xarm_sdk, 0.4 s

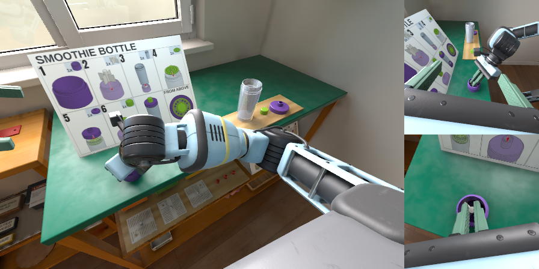R 520 61 883, 48 34 -81, 57 -82 -1, 10. L 520 185 1091, 12 -93 -35, -98 -6 -19, 110. Camera 207 -31 1256, 65 -27 -71, -38 -93 0
right.set_servo_cartesian([519.7, 61.4, 883.1, -179.6, -36.2, 34.8])
right.set_gripper_position(79)
left.set_servo_cartesian([519.6, 185.3, 1091.0, -152.0, -66.6, -112.5])
left.set_gripper_position(850)

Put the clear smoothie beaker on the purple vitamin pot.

right.set_servo_cartesian([518.9, 60.6, 888.5, -179.5, -36.2, 34.8])
right.set_gripper_position(195)
